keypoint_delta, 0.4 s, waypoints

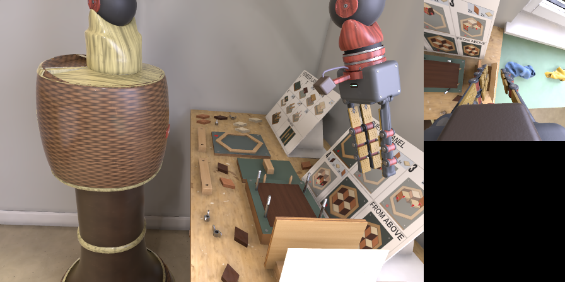R 329 247 487, 35 92 -19, 22 -28 -94, 32. Base. Camera 556, 4 43 90, 100 -10 0

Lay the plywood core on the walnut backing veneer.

R456610500474500550460528543 B500500500
